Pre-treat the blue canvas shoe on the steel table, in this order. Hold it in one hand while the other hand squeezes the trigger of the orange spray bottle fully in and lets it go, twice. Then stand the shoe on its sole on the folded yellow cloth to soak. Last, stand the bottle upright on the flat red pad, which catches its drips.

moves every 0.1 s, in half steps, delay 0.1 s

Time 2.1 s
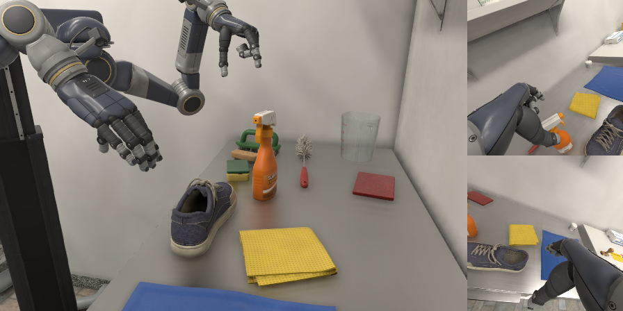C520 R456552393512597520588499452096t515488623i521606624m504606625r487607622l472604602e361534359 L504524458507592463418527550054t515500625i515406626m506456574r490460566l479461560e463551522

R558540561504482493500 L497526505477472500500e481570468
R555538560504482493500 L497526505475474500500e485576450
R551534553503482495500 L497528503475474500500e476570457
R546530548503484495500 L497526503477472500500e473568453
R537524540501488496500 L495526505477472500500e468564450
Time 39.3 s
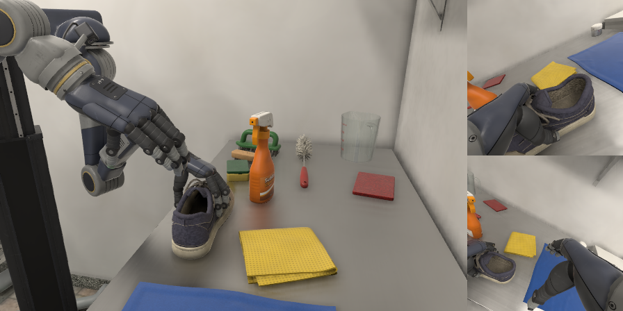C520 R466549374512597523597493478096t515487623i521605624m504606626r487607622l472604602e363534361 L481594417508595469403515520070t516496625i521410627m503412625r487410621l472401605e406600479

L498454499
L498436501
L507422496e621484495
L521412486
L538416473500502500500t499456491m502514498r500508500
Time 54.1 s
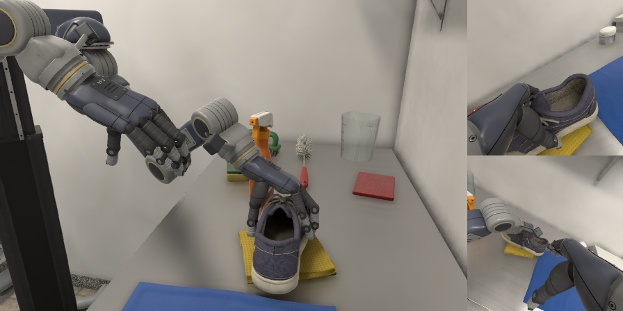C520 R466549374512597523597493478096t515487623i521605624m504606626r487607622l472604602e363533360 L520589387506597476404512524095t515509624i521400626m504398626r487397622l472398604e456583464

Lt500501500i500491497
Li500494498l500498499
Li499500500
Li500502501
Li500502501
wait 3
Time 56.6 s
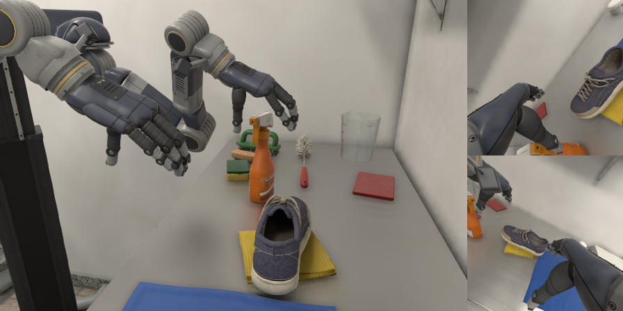C520 R466549374512597523597493478096t515487623i521605624m504606626r487607622l472604602e363533360 L514549427526594520410517541096t515512623i521394624m504394625r487393622l472396602e474564476

L486472564523504492500e517424597
L487478553519504495500e505444567
L488482542515504496500e499460550
L490484532511502495500e496470538
L492488523507502496500e496480524
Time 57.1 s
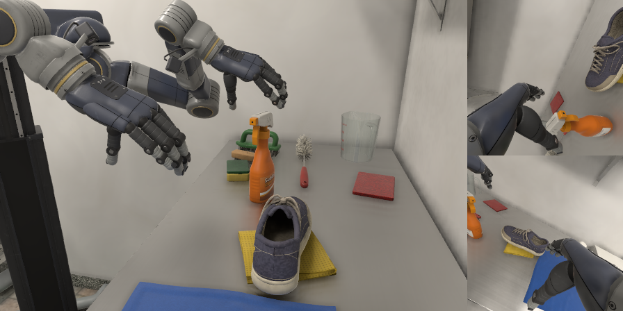C520 R466549374512597523597493478096t515487623i521605624m504606626r487607622l472604602e363533360 L511542444535586537413514548096t515512623i521394624m504394625r487393622l472396602e477547498

L495494512504500499500e499490511
hold
L498498501500500500500
hold
hold
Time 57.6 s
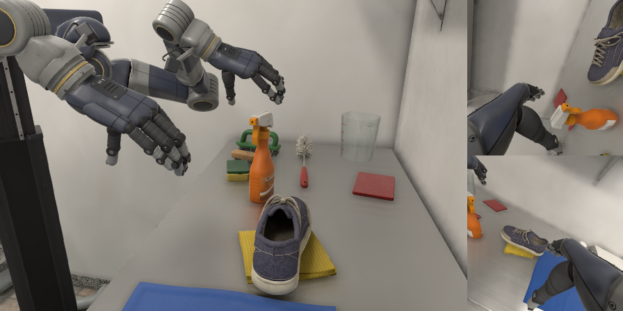C520 R466549374512597523597493478096t515487623i521605624m504606626r487607622l472604602e363533360 L511540447536584540414514549096t515512623i521394624m504394625r487393622l472396602e477545502

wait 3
Lr500502500
Li501500500m501500500r500523500l501510504
Li502500500r501552485l504539505
Li502500500m502500500r502560455l507561483
Lr502537448l505549458
Li501500500r501511465l503522457
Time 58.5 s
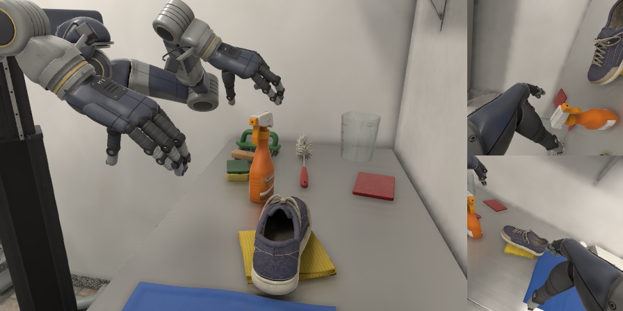C520 R466549374512597523597493478096t515487623i521605624m504606626r487607622l472604602e363533360 L511540447536584540414514549096t515512623i523394624m506394625r489457590l477452596e477545502

Ll500502475
Lr500499497l500500494
Lr500500498l501500498
Ll501500498
Ll501500498
Ll500499499
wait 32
L502510506t500496501i500508501m500505500e494498516
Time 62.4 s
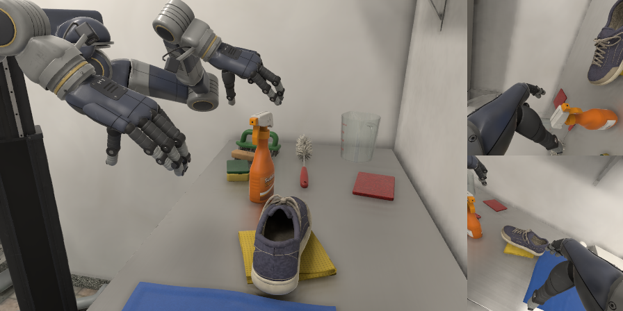C520 R466549374512597523597493478096t515487623i521605624m504606626r487607622l472604602e363533360 L511540447536584540414514549096t515512623i524394624m506394625r490460566l479461560e477545502

L506522513t500489501i500516501m500512500e486498533
L509530518t500489501i500514501m500512500e482510532
L509534520t500488500i500512500m500512500e478524527
L509532518500498500500t500488500i500512500m500512500
L508526514t500488500i500511500m500512500
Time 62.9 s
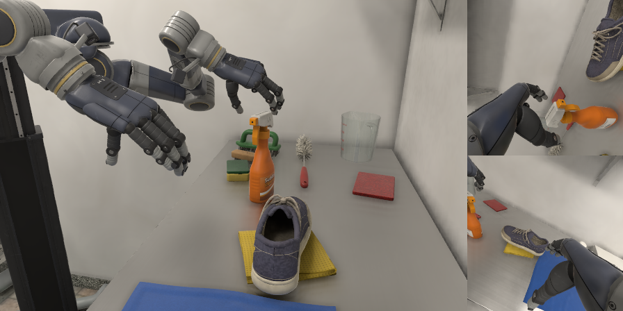C520 R466549374512597523597493478096t515487623i521605624m504606626r487607622l472604602e363533360 L514547450536584540414514549074t515499624i524412626m506408625r490460566l479461560e473547509

L507520513t500488500i500510500m500512500
L504516509t500490500i500505500m500505500
L502508506t500497500i500503500m500505500
Lt500497500m500504500
Lt500497500i500503500m500502500
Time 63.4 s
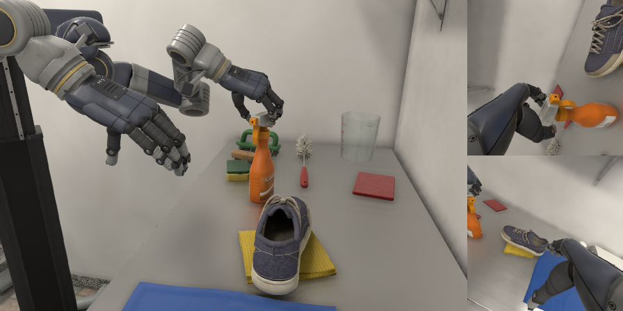C520 R466549374512597523597493478096t515487623i521605624m504606626r487607622l472604602e363533360 L516553453536584541413513548044t515483625i524425626m506422625r490460566l479461560e470551512

Lt501485497i499508498m500507498r500499498l500500498
Lt500499500i500499500m500501500r500499500l501500500
Li500497500
L496498501m500497501r500500501l500500501
hold
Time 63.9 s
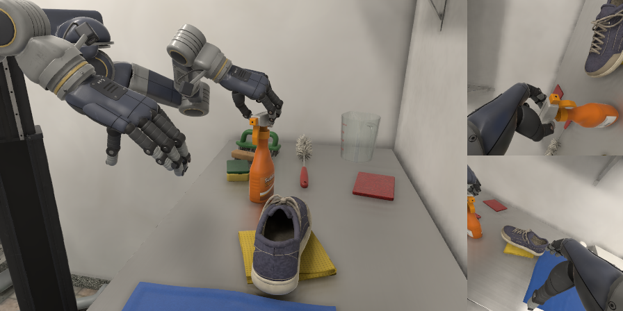C520 R466549374512597523597493478096t515487623i521605624m504606626r487607622l472604602e363533360 L516552453536584541413514548036t515478624i523427625m506427625r490459566l479461560e470551512

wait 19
Lt500494500i500504500m500505500
hold
Lt500494500i500504500m500505500
Lt500495500i500504500m500505500
Lt500496500i500504500m500505500
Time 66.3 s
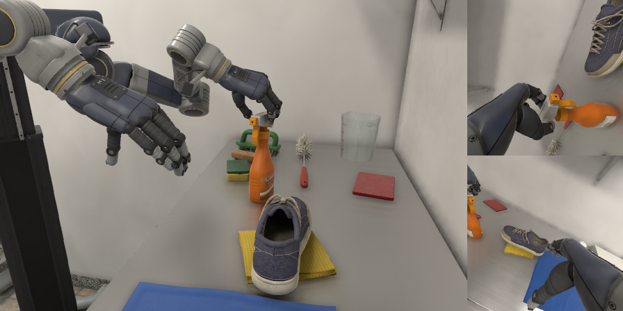C520 R466549374512597523597493478096t515487623i521605624m504606626r487607622l472604602e363533360 L516552453536584541413514548030t515475625i523430625m506431625r490460566l478461560e470551512

Lt500496500i500504500m500501500
Lt500496500i500504500m500499500
Lt500501500i500504500
Lt500492497i500504499m500506498r500500499l501500499
Lt502476491i499511496m499513495r500500497l501500497
Lt504462482i497517493m499518492
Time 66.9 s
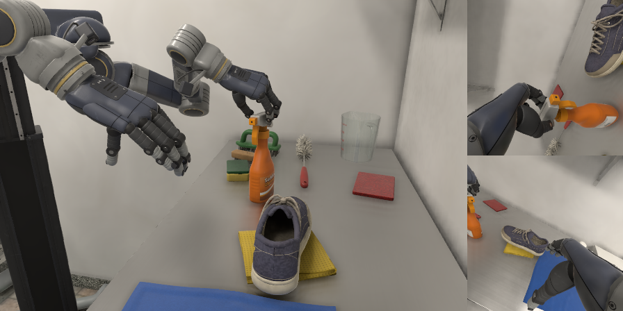C520 R466549374512597523597493478096t515487623i521605624m504606626r487607622l472604602e363533360 L516552453536584541413514548022t515471624i524435625m506433625r490460566l478461560e470551512

Lt505461481i497519493m499519492r500500497l501500497
Lm499519491r500500497
Li498519493l501500498
Lr500500497l500500498
Ll500500498
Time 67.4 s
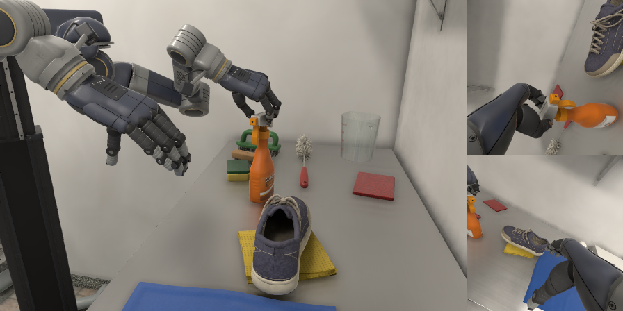C520 R466549374512597523597493478096t515487623i521605624m504606626r487607622l472604602e363533360 L516553453536584541413513548018t515468624i524436625m505434625r490460561l479461555e470551512

hold
Lr500499497l500499498
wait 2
Lr500499499l500499499
hold
L496494501
L496484501i497520492r500498499l500499499
L496470499
L498456499
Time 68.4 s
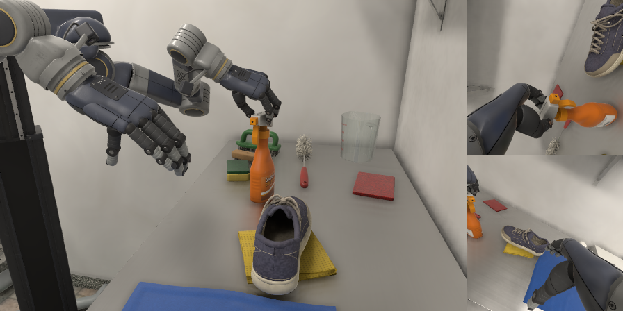C520 R466549374512597523597493478096t515487623i521605624m504606626r487607622l472604602e363533360 L516552453535584541413513548018t515468624i524436625m505435625r490458556l478458551e470551512

L502448501499502498500
L520450507499504498500e511468501
L542460512500504500500e506474507
L562476515500506500500e500490508
L575490517499508498500e496500507
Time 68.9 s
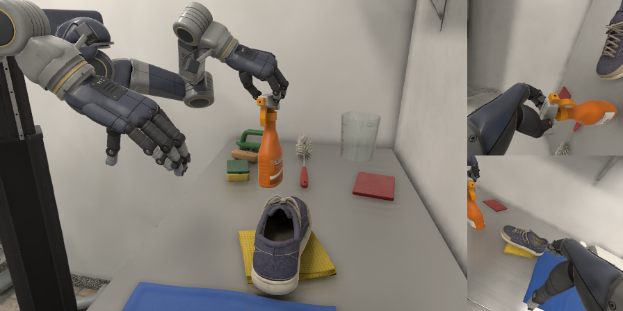C520 R466548374512597523597493478096t515487623i521605624m504606626r487607622l472604602e363533360 L522541454536584540414513550018t516468624i523436625m505435625r490457556l478458551e473544511

L581496518499508498500e497502505
L581498518499508498500
L579496518499510498500
L579494518499510498500
L581496518499510496500e510488489
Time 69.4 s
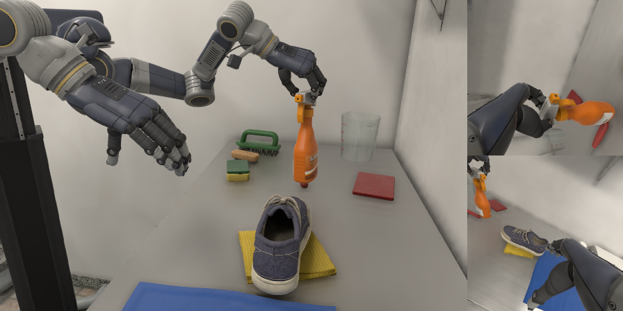C520 R467549374512597523597493478096t515487623i521605624m504606626r487607622l472604602e363533360 L545541458539585537418513556018t516468624i523436625m505435625r490457556l478458551e473543511

L581496518501510496500t503463481m500518492e513482486
L579496518501508498500e515482479
L579494516499508498500e518482473
L576494515499510496500e519478470
L573494516499510496500e520476466
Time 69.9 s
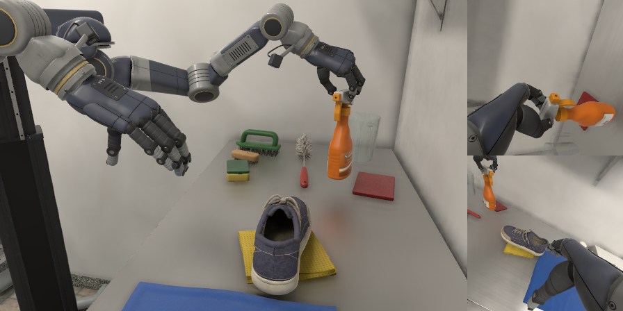C520 R467549374512597522597493478096t515487623i521605624m504606626r487607622l472604602e363533360 L569541463541584534423513563018t516468624i523436625m505435625r490457556l478458551e477538506

L566494516499508498500e519472462
L561494513499506498500e519470456
L554498510499506496500e516472459
L543504507499506496500
L529514507501504498500
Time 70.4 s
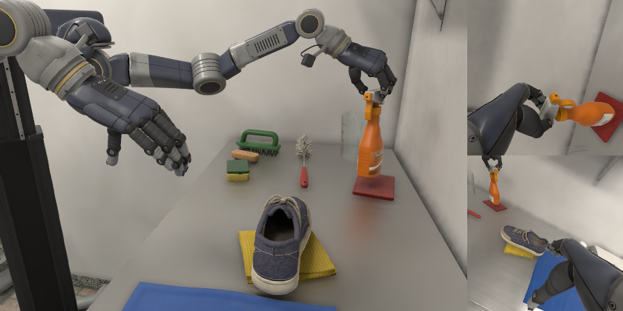C520 R467549374512597523597493478096t515487623i521605624m504606626r487607622l472604602e363533360 L588542466544585530428513568018t516468624i523436625m505435625r490457556l478458551e481531496

L516522504
L504524501499502498500t502463482
L498522499
L496516499
L494510500
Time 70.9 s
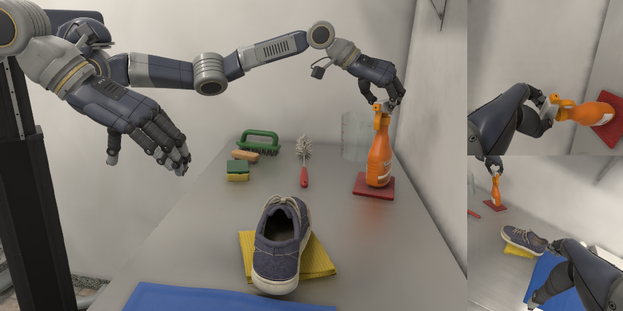C520 R467549374512597523597493478096t515487623i521605624m504606626r487607622l472604602e363533360 L594549467545584529429514569018t515468624i523436625m505435625r490457556l478458551e482531492

hold
hold
hold
L496502501500500500500
L496502501
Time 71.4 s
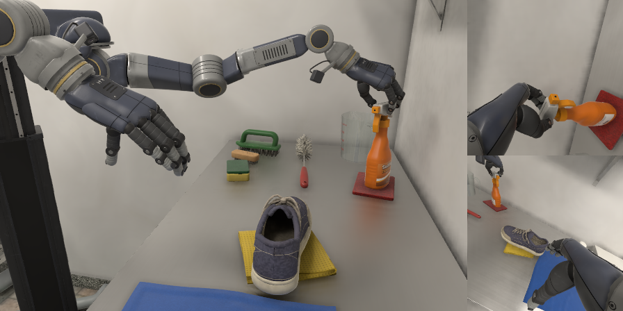C520 R466549374512597523597493478096t515487623i521605624m504606626r487607622l472604602e363533360 L594550467546584529429514569018t515468624i523436625m505435625r490457556l478458551e482532492

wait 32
Lt504464483i497521492m500519491
hold
L496502501t503470487i498517493m500515493
Lt501488496i500506498m500506498
Lt500501500i501499500m500499500
